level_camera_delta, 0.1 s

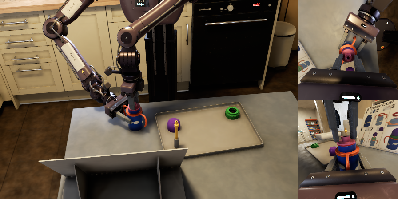R -108 914 1012, 76 9 -64, -65 0 -76, 61. L -106 846 1013, 0 100 0, 30 0 95, 35. Base. Camera 974, -3 63 77, 100 5 0

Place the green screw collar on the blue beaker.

R500500500500500500490 L500497500 B500500500
